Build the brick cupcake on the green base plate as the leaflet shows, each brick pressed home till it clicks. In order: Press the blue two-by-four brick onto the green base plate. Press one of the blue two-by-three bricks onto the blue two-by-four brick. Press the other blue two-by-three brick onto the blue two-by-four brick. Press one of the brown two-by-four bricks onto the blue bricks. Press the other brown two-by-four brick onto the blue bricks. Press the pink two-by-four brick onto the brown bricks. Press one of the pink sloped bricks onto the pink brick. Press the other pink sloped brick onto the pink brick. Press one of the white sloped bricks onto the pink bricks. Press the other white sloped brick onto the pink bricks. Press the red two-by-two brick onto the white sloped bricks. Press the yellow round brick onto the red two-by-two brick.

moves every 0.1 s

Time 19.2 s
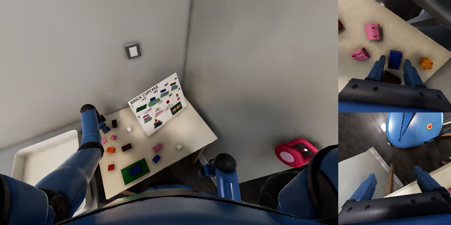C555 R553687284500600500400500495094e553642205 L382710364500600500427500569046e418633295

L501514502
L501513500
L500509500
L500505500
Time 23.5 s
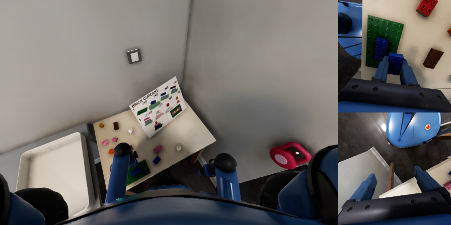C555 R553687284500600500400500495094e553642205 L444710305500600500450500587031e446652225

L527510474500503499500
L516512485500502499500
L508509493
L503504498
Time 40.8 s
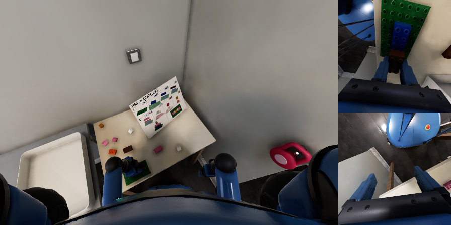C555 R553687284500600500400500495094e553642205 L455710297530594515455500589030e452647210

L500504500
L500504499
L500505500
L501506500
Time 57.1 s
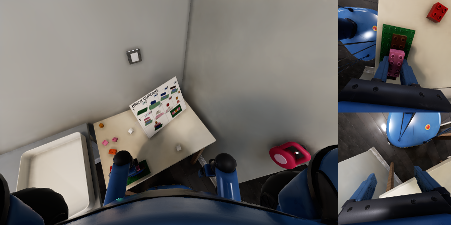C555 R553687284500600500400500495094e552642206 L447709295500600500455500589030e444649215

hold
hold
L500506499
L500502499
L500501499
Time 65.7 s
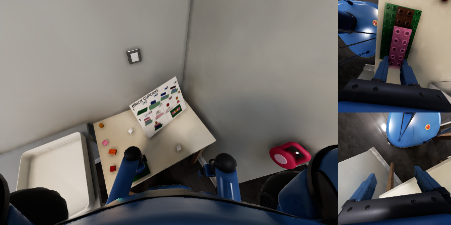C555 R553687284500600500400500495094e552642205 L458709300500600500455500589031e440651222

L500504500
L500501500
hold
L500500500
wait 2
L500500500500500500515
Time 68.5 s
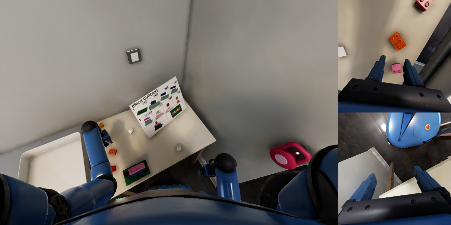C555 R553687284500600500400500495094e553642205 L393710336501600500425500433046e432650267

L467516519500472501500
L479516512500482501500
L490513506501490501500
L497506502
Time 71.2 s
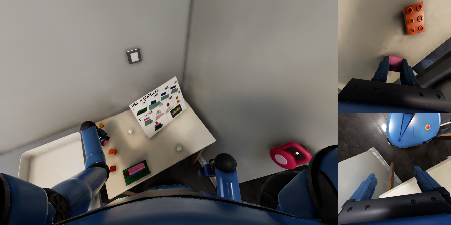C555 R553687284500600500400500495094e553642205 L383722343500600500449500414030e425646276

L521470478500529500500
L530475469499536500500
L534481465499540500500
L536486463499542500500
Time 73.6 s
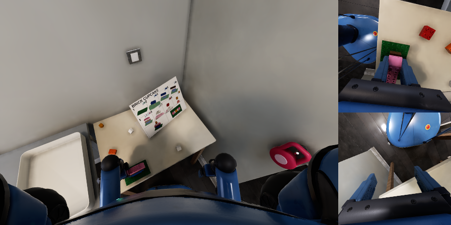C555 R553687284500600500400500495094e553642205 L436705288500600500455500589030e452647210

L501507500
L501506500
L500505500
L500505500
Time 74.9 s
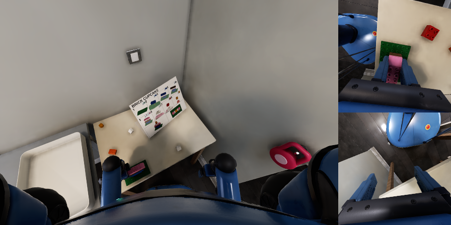C555 R553687284500600500400500495094e553642205 L437709288500600500455500589030e452647210

L500499500
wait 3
L500500501500500500515
hold
hold
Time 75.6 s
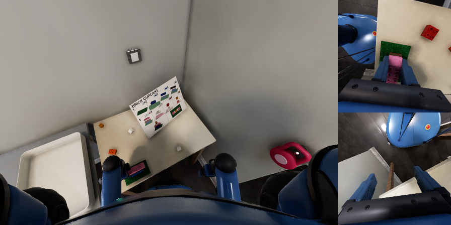C555 R553686284500600500400500495094e553642205 L437709288500600500455500589030e452647210

hold
hold
hold
L500498499
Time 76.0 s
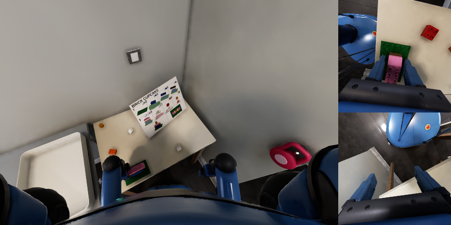C555 R553687284500600500400500495094e553642205 L437709288500600500455500589045e452647210

L500488499
L502477501500502500500
L510466506500510500500
L521462512500519500500
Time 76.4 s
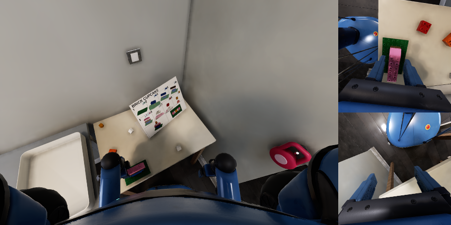C555 R553687284500600500400500495094e553642205 L440697290500600500464499593045e450647210

L535476520500524500500
L546493525499526500500
L550506528499526499500
L550512528500526499500
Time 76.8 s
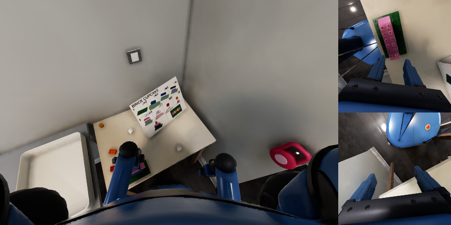C555 R553686284500600500400500495094e553642205 L459695301499600500502500600045e441651223

L550514528500526499500
L551515527500526499500
L550515527500526499500
L550514528500526499500
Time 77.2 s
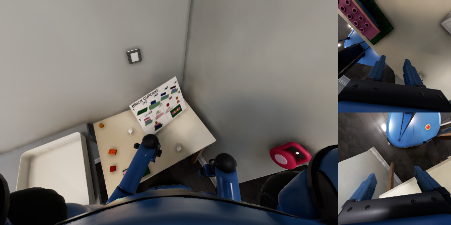C555 R553687284500600500400500495094e553642205 L481701312499600500540500591045e444654240

L550514528500527499500
L550515528500527499500
L550516527500526499500
L549516527501525499500
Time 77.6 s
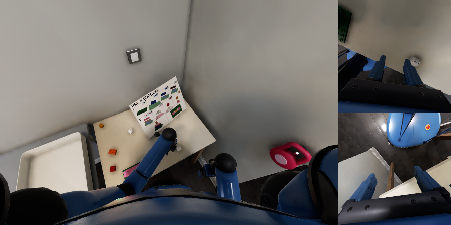C555 R553687284500600500400500495094e553642205 L503708324500600499573501569045e455652257

L545517524501524499500
L537518520500521500500
L525517514500515500500
L514514508501509499500
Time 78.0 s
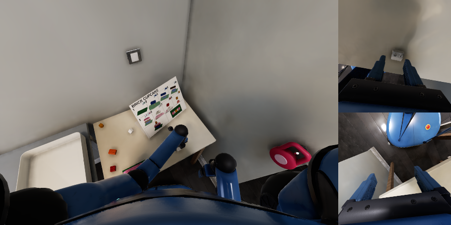C555 R553687284500600500400500495094e552642205 L516715331499600499588501548045e466647270

L506509504
hold
hold
hold
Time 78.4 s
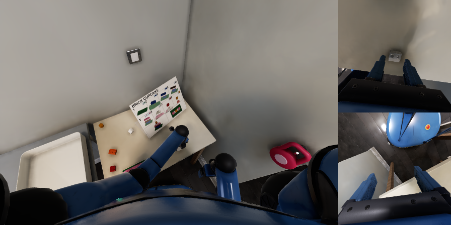C555 R553687284500600500400500495094e553642205 L517717332500600500589500545045e468647271

L499505501
L499511501
L499514501
L500514501
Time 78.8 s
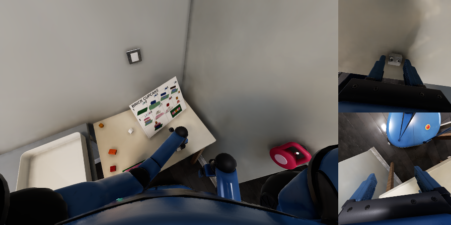C555 R553687284500600500400500495094e553642205 L517722333500600500589500545045e468646272

L500511500
L500507500
L500504500
hold
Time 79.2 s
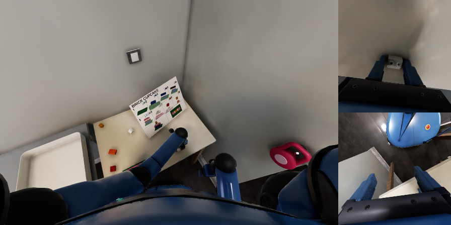C555 R553687284500600500400500495094e553642205 L517725333500600500589500545045e469646272

hold
hold
L500500500500501500460
L500500500500501500460
L500499500500500500460
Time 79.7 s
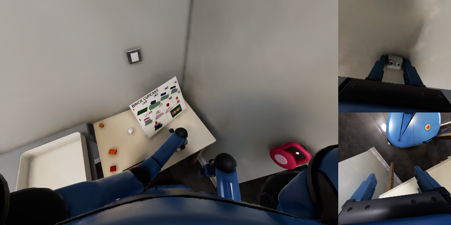C555 R553687284500600500400500495094e553642205 L517725333500600500589500545045e469646272

hold
hold
L499500499500500500469
hold
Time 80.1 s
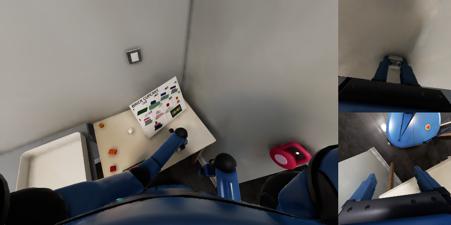C555 R553687284500600500400500495094e553642205 L517725333500600500589500545031e468646272

L500500500
L500494500
L500484500
L495473498500494500500
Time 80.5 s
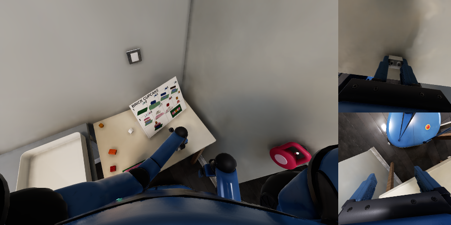C555 R553687284500600500400500495094e553642205 L517721333500600500589500545030e468647271

L486464492500484500500
L474464485499476500500
L463471479499471500500
L456480475499470501500
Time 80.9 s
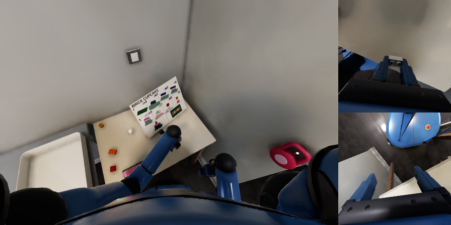C555 R553687284500600500400500495094e552642205 L504706326501600500566499575030e459651262

L453487473499469501500
L452490473499469500500
L452491473500470500500
L453491472500470501500
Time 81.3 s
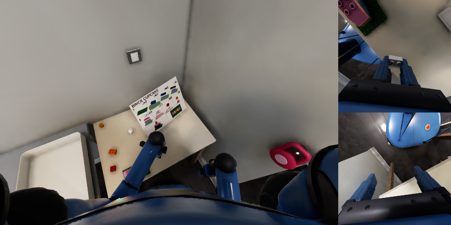C555 R553687284500600500400500495094e553642205 L483701314501600501526499597030e447654246

L453490472499469501500
L452491473499469501500
L452493473500469501500
L455496474500471501500
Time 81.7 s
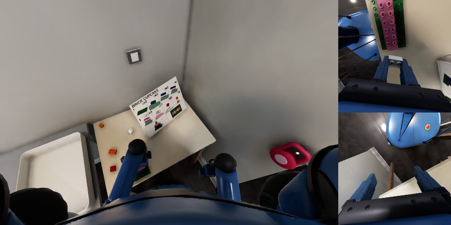C555 R553687284500600500400500495094e553642205 L463697302501600500480500598030e440652229

L459500477500474501500
L469505483500480501500
L481510489500487500500
L491510495500493500500
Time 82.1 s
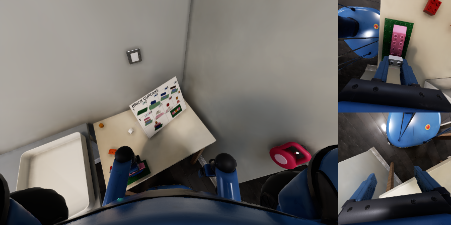C555 R553687284500600500400500495094e553642205 L451700296501600500456500590030e442650217

L497505498
hold
L500500500
hold
L500501500
L499502500
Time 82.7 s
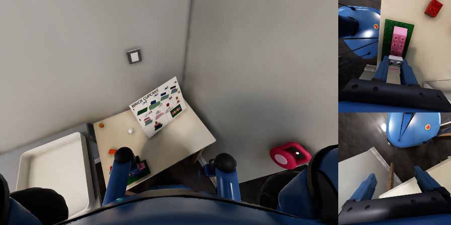C555 R553687284500600500400500495094e553642205 L451701296500600500455500589030e442649216

L499503500
L500504500
L500504500
L500504501
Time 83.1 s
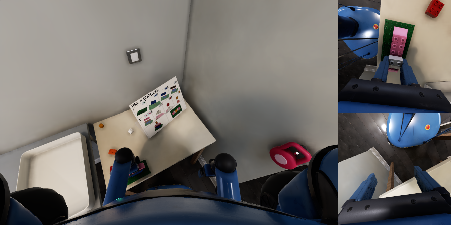C555 R553687284500600500400500495094e553642205 L451702295500600500455500589030e443649216

L500505500
L500505500
L500507500
L500509500
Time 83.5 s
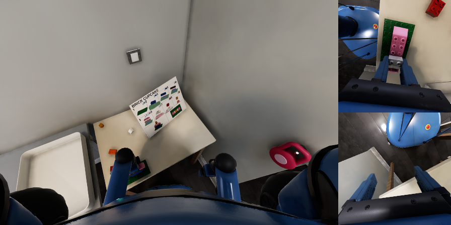C555 R553687284500600500400500495094e552642205 L451704296500600501455500589030e442649216

L500508500
hold
L500506500
L500504500
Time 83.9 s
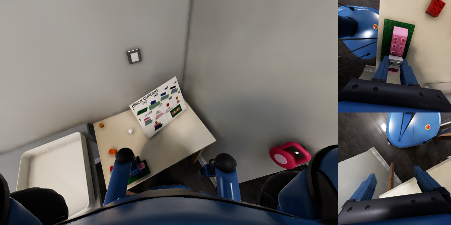C555 R553687284500600500400500495094e552642206 L450704296500600501455499589030e442650217

L500502500
L500501500
hold
hold
L500501500499500500515
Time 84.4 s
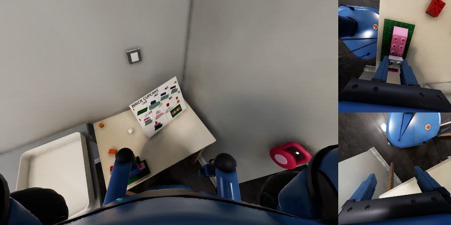C555 R553686284500600500400500495094e552642205 L451704296500600500455500589030e442649216

hold
hold
hold
hold
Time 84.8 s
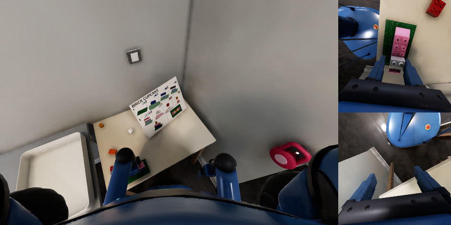C555 R553687284500600500400500495094e552642205 L451704296500600500455500589045e442650217

hold
L500493500
L500481500
L496474510500498500500
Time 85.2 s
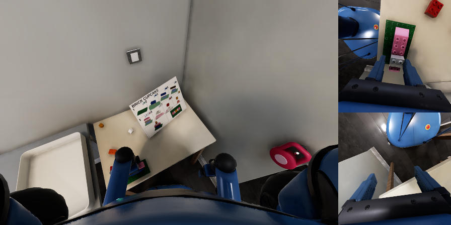C555 R553686284500600500400500495094e553642205 L451702296500600500455500589045e443650217

L490476529500494500500
L484486545500492500500
L481502553500491500500
L480513556500491500500
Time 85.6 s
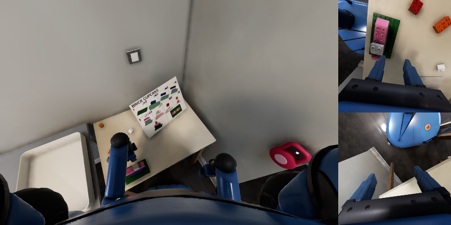C555 R553687284500600500400500495094e552642205 L444695313500600500445500584045e445653235

L480517556500491500500
L481518555500491500500
L481518554501491501500
L480518555501491501500
